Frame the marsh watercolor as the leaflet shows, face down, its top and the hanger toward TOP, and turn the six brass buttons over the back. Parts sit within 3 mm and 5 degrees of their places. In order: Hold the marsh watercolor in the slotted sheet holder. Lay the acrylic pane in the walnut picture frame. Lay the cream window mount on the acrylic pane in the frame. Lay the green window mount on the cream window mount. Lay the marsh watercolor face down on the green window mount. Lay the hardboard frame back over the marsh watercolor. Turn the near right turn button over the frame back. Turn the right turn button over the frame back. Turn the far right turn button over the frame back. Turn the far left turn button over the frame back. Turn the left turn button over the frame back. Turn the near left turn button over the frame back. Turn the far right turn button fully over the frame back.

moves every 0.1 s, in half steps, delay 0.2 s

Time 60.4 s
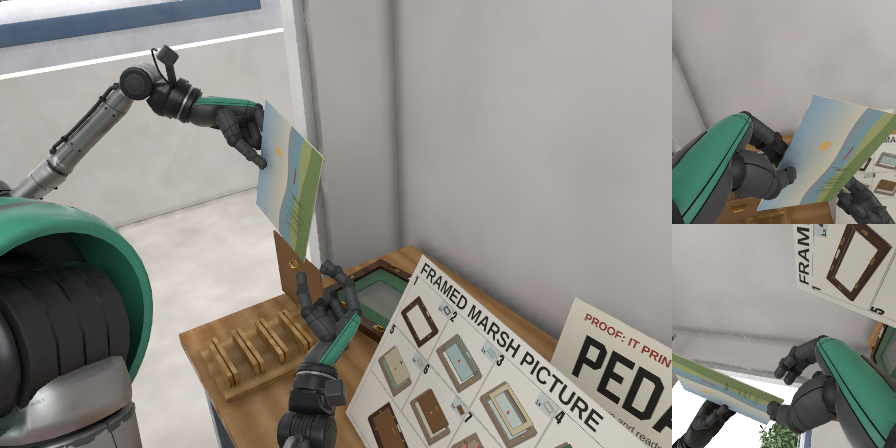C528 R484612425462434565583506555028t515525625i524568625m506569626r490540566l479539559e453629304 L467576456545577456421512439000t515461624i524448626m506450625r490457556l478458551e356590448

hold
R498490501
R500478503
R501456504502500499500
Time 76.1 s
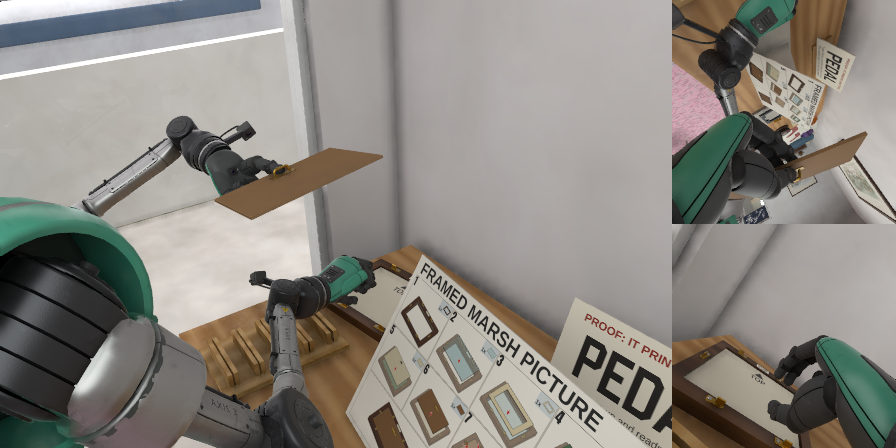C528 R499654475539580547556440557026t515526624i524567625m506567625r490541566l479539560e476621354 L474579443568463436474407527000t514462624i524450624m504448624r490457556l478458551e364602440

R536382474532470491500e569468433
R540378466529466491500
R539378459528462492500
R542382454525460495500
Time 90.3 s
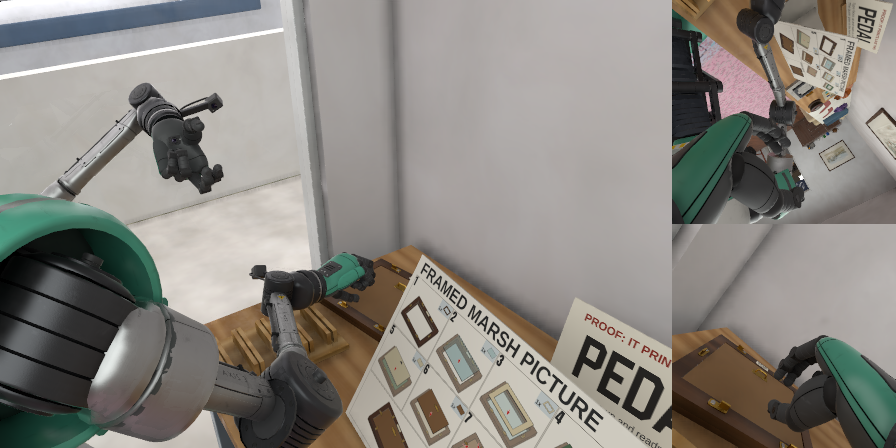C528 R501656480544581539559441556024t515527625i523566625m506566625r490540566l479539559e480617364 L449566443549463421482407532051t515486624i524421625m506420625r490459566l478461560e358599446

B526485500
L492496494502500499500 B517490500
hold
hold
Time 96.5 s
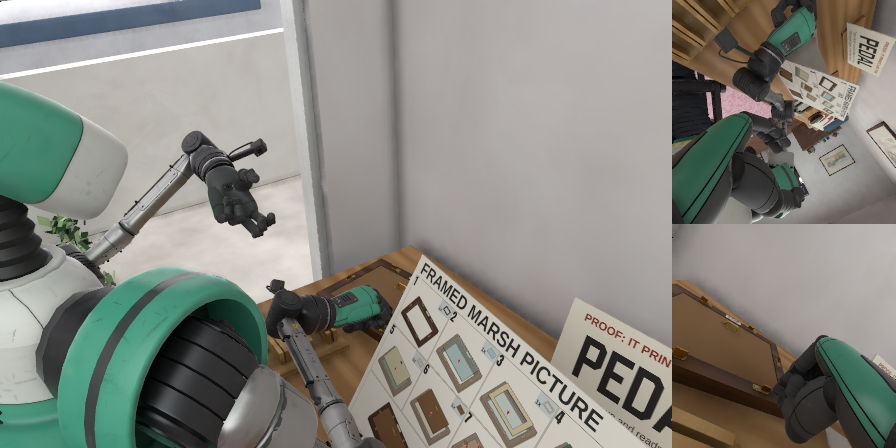C528 R508666461544586525576449540000t521544580i517548624m506543574r490540566l478539560e498648359 L463591451549463421482407532051t515486624i524421625m506420625r490459566l478461560e372627458

R520508514500500500500
R523500520
R518500524
R509500526
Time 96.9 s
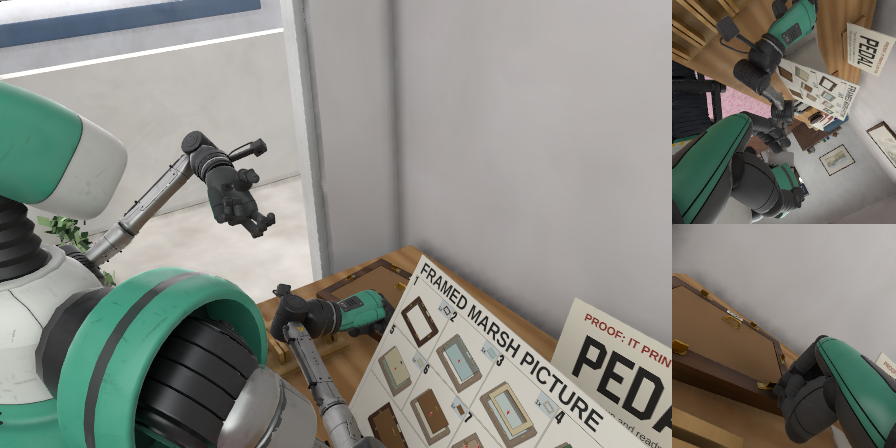C528 R510669462545586524576449540000t521544580i517546624m506543574r490540566l478539560e498648360 L463591451549463421482407532051t515486624i524421625m506420625r490459566l478461560e372627458

R501500526
R496498520i500502501
R493498511
R497488503
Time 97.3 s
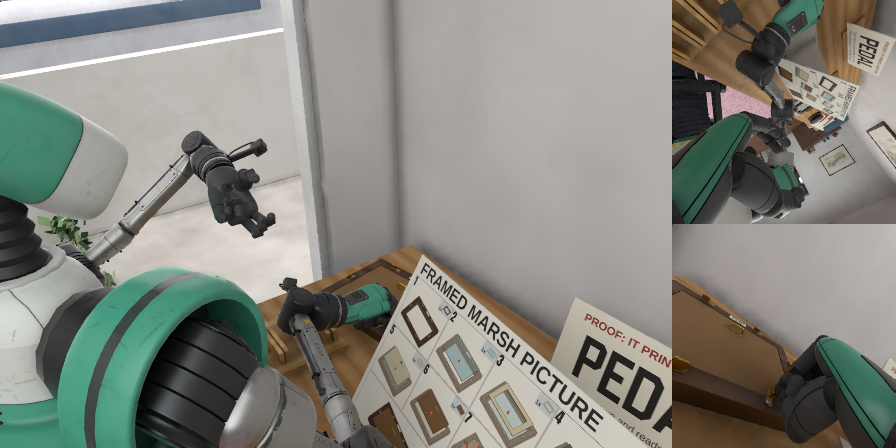C528 R512669468545586524576449540000t521544580i517547624m506543574r490540566l478539560e497647364 L463591451549463421482407532051t515486624i524421625m506420625r490459566l478461560e372627458

R503478497
R517476498500504500500e512490505
R534482500500512500500
R558488503500520500500i499500500
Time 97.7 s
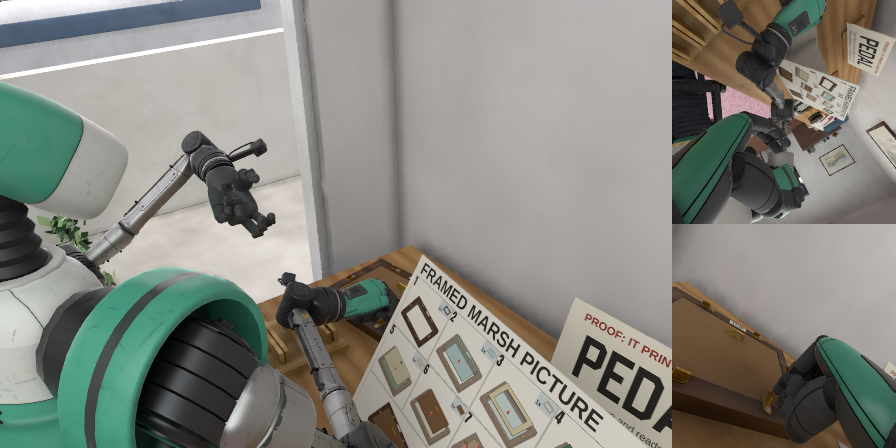C528 R512667469545586524576449540000t521544580i517548625m506543574r490540566l478539560e497647365 L463591451549463421482407532051t515486624i524421625m506420625r490459566l478461560e372627458

R576494506500526500500
R589496508500530500500
R587500507500530500500
R570504505500524500500
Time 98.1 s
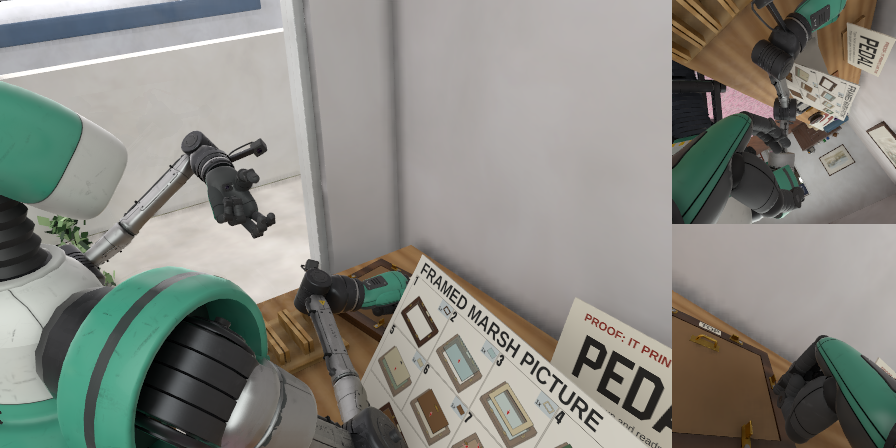C528 R525664469548586517581449529000t521544580i517548625m506543574r490540566l478539560e498645369 L463591451549463421482407532051t515486624i524421625m506420625r490459566l478461560e372627458

R551508504500518500500
R528506502
R510502499499504498500
R500500500
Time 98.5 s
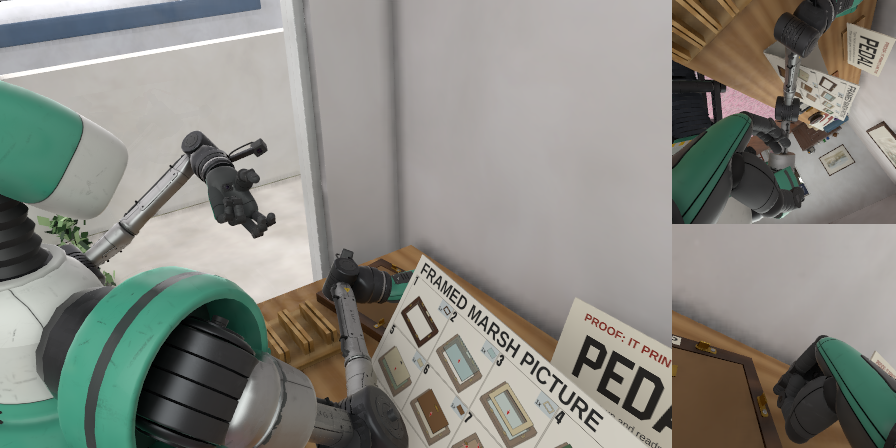C528 R538665470550586510585449516000t521544580i517548625m506543574r490540566l478539560e498642375 L463591451549463421482407532051t515486624i524421625m506420625r490459566l478461560e372627458

hold
hold
hold
R496510501503500500500
R491522502
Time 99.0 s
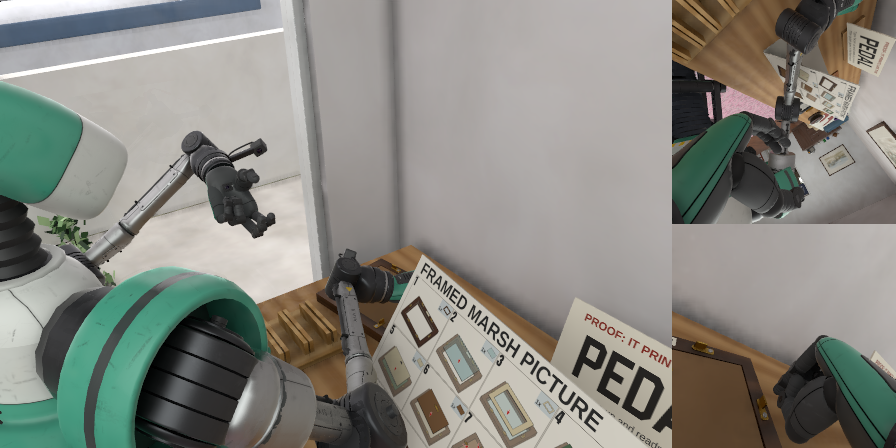C528 R539666470550586509585449515000t521544580i517548625m506543574r490540566l478539560e498641376 L463591451549463421482407532051t515486624i524421625m506420625r490459566l478461560e372627458

R486518512
R481506521
R477498522
R475498516i500499500e493494516
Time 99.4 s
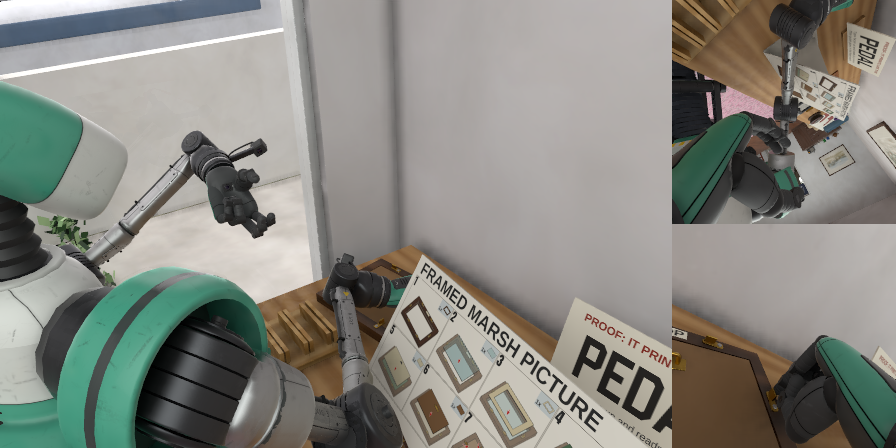C528 R538669471550586509585449514000t521544580i517548625m506543574r490540566l478539560e496642377 L463591451549463421482407532051t515486624i524421625m506420625r490459566l478461560e372627458

R472498508
R474500501
R479500497i500497499
R488498495
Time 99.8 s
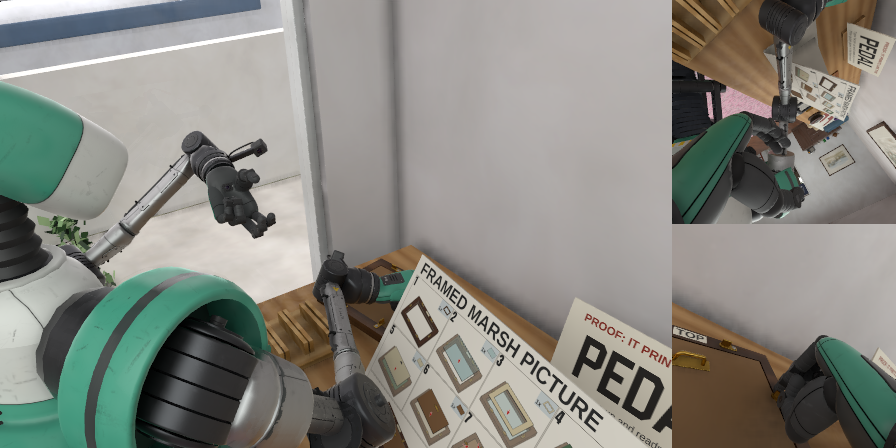C528 R532669474550586510585449514000t521544580i517550625m506543574r490540566l478539560e494641380 L463591451549463421482407532051t515486624i524421625m506420625r490459566l478461560e372627458

R496488498i501496499
R505478503i501496499
R510474518500496500500i501496499
R515480532500492500500i500499500
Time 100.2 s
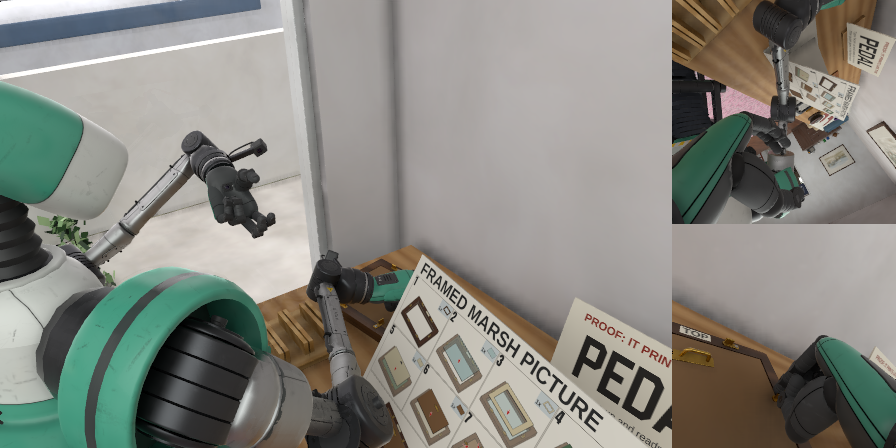C528 R530667474550586510585449514000t521544580i517548625m506543574r490540566l478539560e494641380 L463591451549463421482407532051t515486624i524421625m506420625r490459566l478461560e372627458

R520488557500486500500i499501500
R525492576500482500500
R529496586500480500500
R529498583502480499500
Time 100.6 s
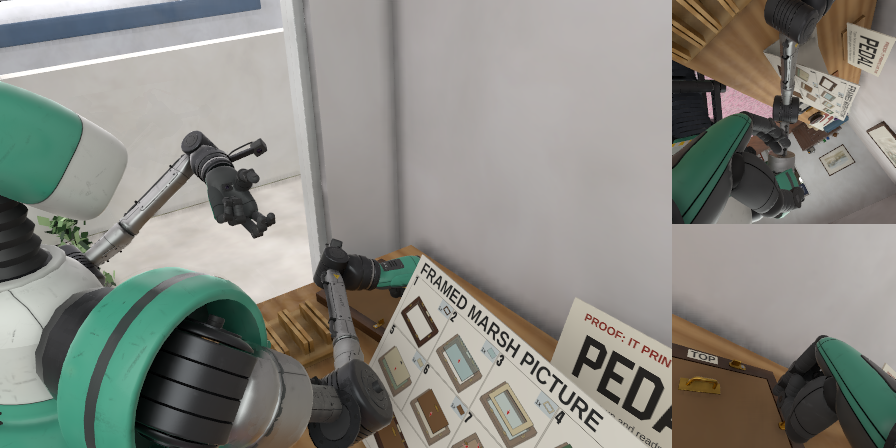C528 R534664483549586513584449520000t521544580i517547624m506543574r490540566l478539560e494638384 L463591451549463421482407532051t515486624i524421625m506420625r490459566l478461560e372627458

R523504567503482500500i500499500
R516508547503486500500
R508506525i500501500
R502502509i500501500
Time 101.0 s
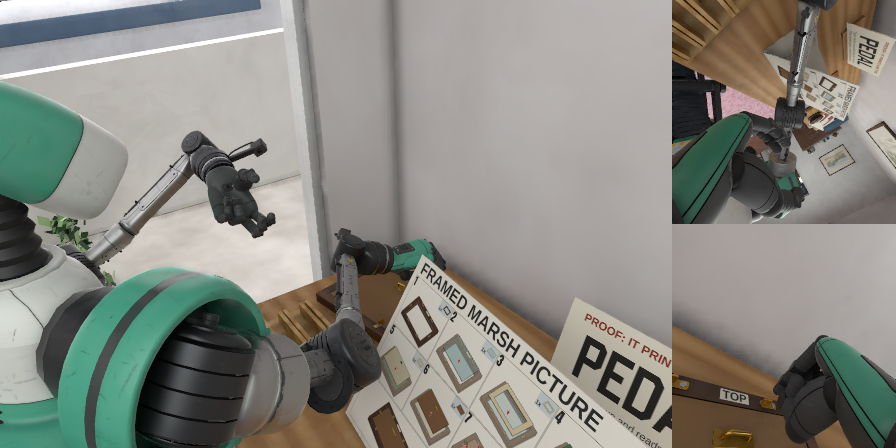C528 R539664497548586518581449529000t521544580i517548624m506543574r490540566l478539560e491629395 L463591451549463421482407532051t515486624i524421625m506420625r490459566l478461560e372627458

hold
hold
Ri500502501
R500508500
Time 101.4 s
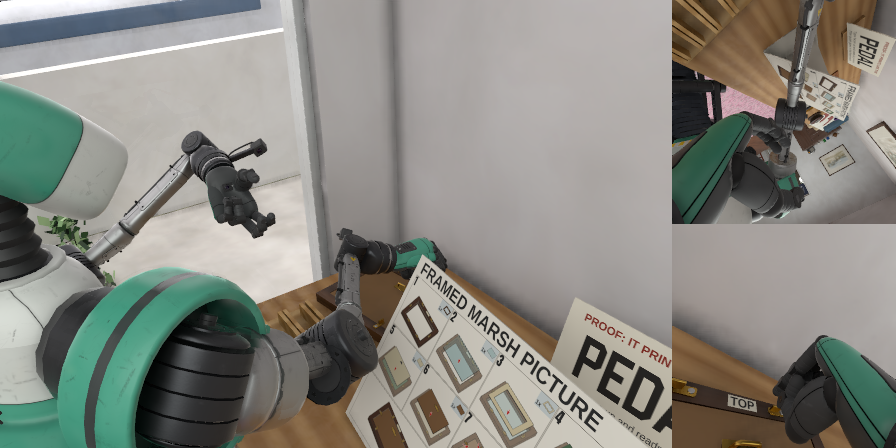C528 R540665500547586520580449532000t521544580i518546624m506543574r490540566l478539560e490627397 L463591451549463421482407532051t515486624i524421625m506420625r490459566l478461560e372627458

R500522500
R493526495499502498500
R483514486
R477502480
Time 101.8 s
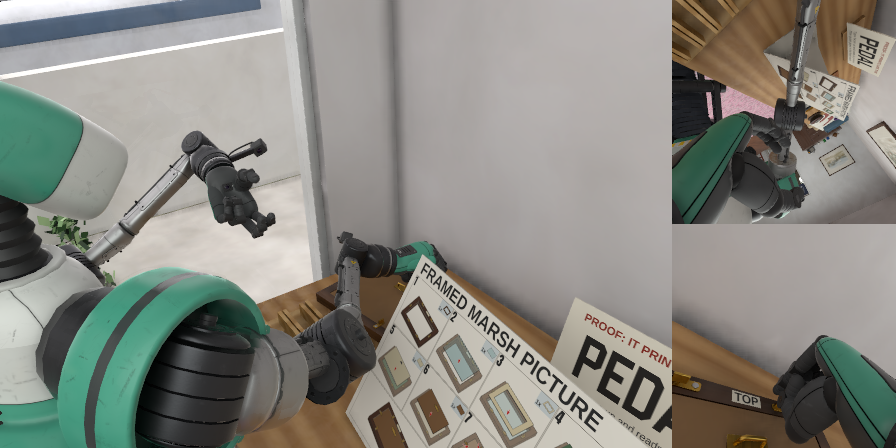C528 R540667500547586520580449532000t521544580i518548625m506543574r490540566l478539560e490627398 L463591451549463421482407532051t515486624i524421625m506420625r490459566l478461560e372627458

R480500477
R489500475
R495500473
R502500475i500498499
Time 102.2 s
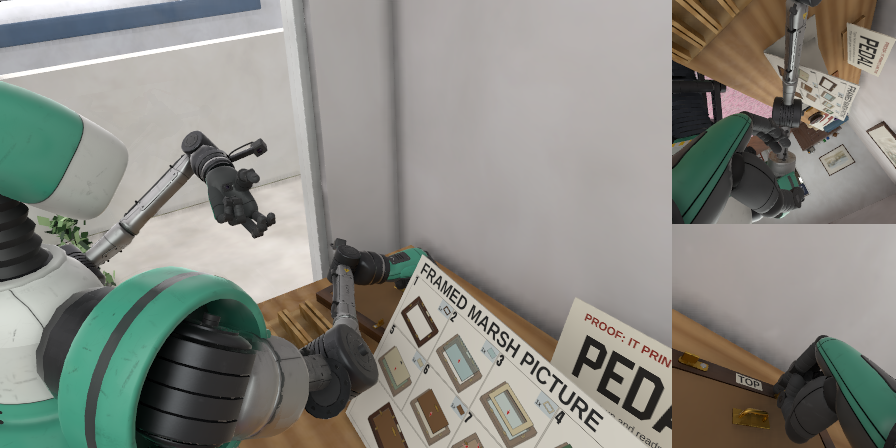C528 R536669497548585520580448531000t521544580i517549625m506543574r490540566l478539560e490631394 L463591451549463421482407532051t515486624i524421625m506420625r490459566l478461560e372627458

R504500483e517506483
R505492493i499499499
R500482500
R493474511500494500500
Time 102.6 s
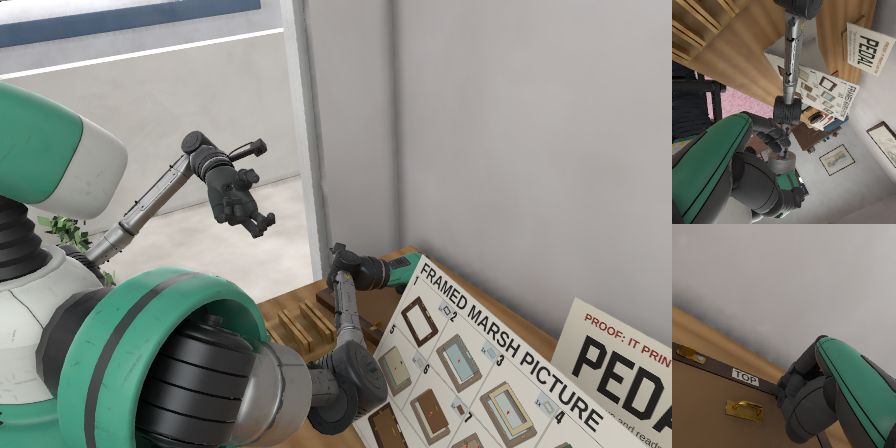C528 R536669492548585520580448531000t521544580i518546624m506543574r490540566l478539560e493634389 L463591451549463421482407532051t515486624i524421625m506420625r490459566l478461560e372627458

R487476527500486500500
R478484551501474502500i500502501
R467490573500460500500
R462494588500450500500
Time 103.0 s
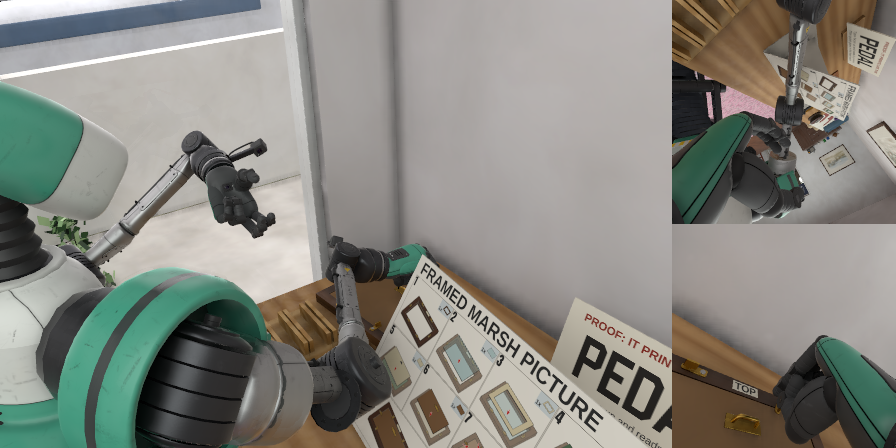C528 R534665496547586522578448536000t521544580i518545624m506543574r490540566l478539560e494633390 L463591451549463421482407532051t515486624i524421625m506420625r490459566l478461560e372627458

R457498595500446500500
R462502585501450502500
R471506564501462502500
R483508538501476502500
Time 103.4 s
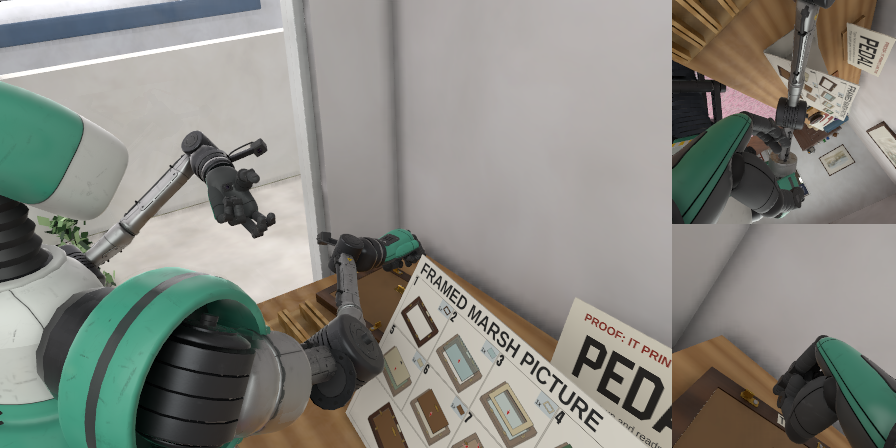C528 R526664514537586536561449560000t521544580i518547624m506543574r490540566l478539560e492628395 L463591451549463421482407532051t515486624i524421625m506420625r490459566l478461560e372627458

R492504518
hold
hold
hold
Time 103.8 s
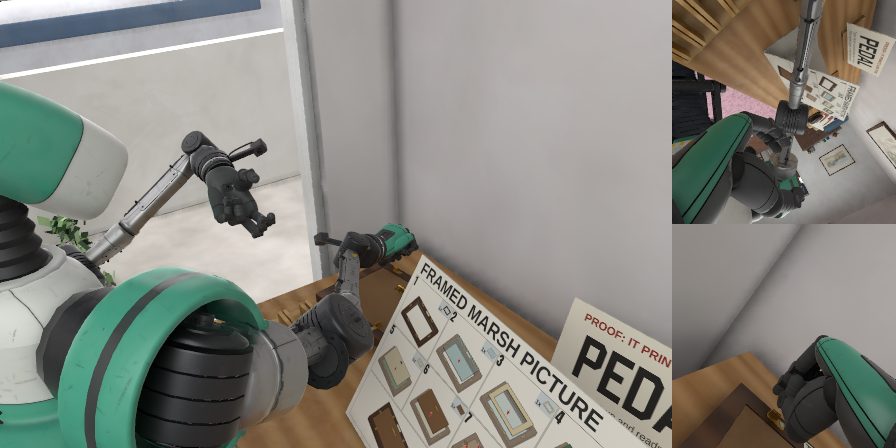C528 R523665521531586541553449568000t521544580i518547624m506543574r490540566l478539560e489623401 L463591451549463421482407532051t515486624i524421625m506420625r490459566l478461560e372627458

R503502492502504499500
R505504485502508499500
R503516485
R497524490
R485522489
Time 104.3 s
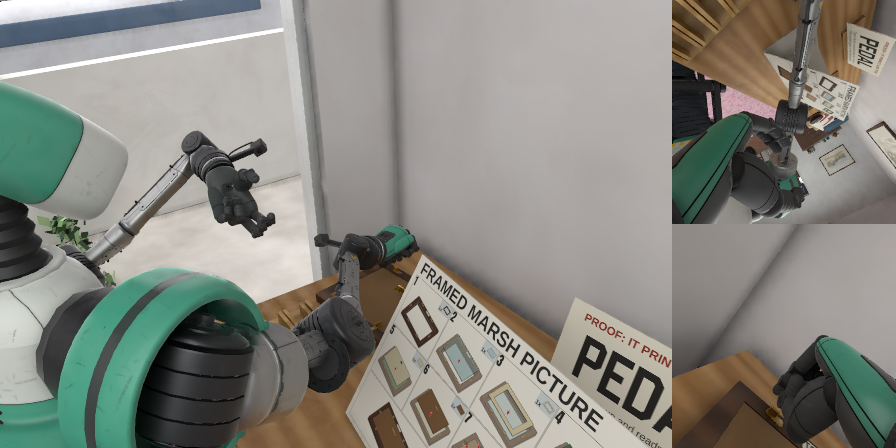C528 R524666520532585541554448566000t521544580i518547624m506543574r490540566l478539560e490624400 L463591451549463421482407532051t515486624i524421625m506420625r490459566l478461560e372627458

R475506487
R476500481
R483500477500502500500i500499500
R491500474
